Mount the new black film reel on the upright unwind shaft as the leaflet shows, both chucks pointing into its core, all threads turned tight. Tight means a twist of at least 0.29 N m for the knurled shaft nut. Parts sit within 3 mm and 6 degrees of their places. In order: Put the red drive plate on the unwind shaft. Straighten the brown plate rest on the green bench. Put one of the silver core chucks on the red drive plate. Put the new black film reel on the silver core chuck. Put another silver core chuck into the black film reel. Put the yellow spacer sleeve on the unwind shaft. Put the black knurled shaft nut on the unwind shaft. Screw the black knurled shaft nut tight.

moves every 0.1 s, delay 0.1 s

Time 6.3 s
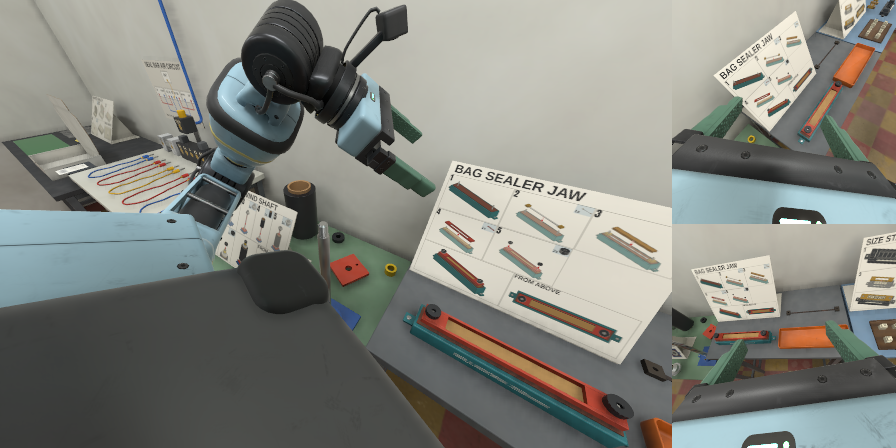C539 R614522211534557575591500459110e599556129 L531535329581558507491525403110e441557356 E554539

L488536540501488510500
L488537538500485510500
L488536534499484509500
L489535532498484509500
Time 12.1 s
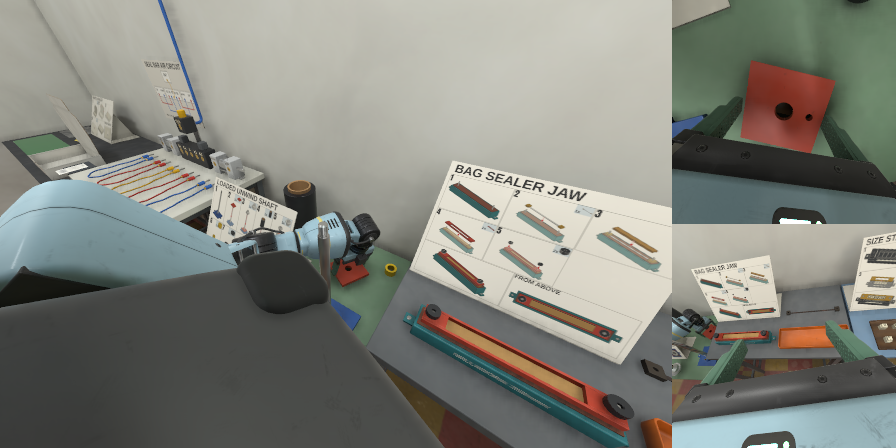C539 R614522211534557575591500459110e599556129 L512659384483597515588508546110e453596342 E554539

L492500496
L495498498502500497500
L499496500503500494500
L499498500503500493500
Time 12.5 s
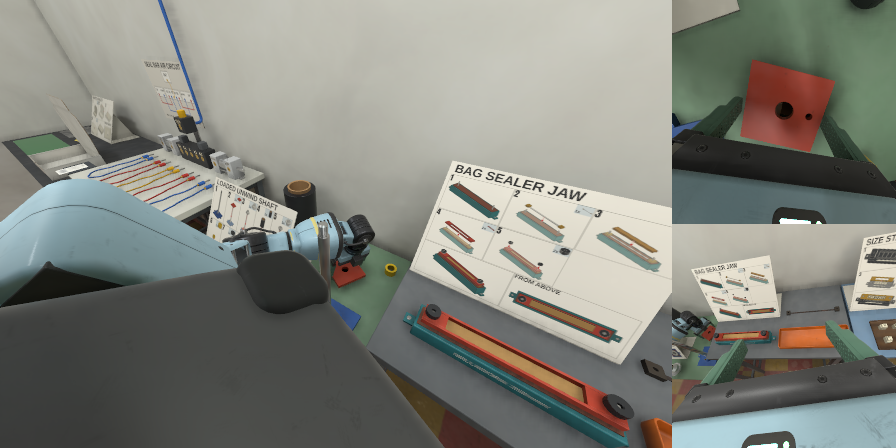C539 R614522211534557575591500459110e599556129 L509659383487598517588504547110e448596342 E554539

L498500499503500493500
L498503499504500493500
L499503500504500493500
L501503500
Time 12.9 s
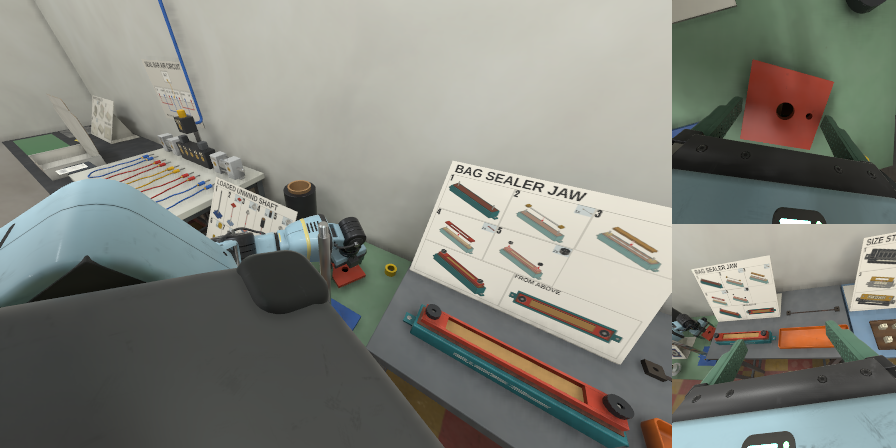C539 R614522211534557575591500459110e599556129 L509659383497598522588492547110e440595341 E554539

L502501501
L503501501500500501500
L502501501499500502500
L502502501498500503500
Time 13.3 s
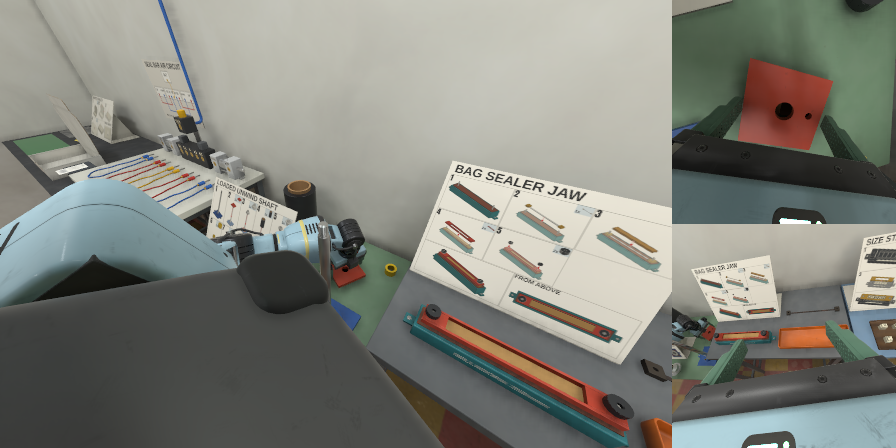C539 R614522211534557575591500459110e599556129 L509660383498597523588491547110e439595341 E554539

L501503500498500504500
L501504500496500502500
L500506500494500501500
L499507500492500499500
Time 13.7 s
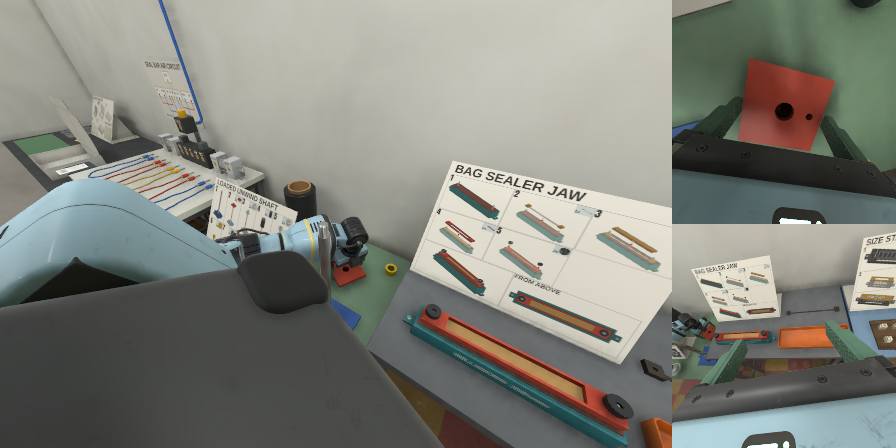C539 R614522211534557575591500459110e600556129 L510660384495598518588496547110e443596341 E554539

L499509499490500497500
L499510499489501496500
L499511499490501497500
L499511499493500500500
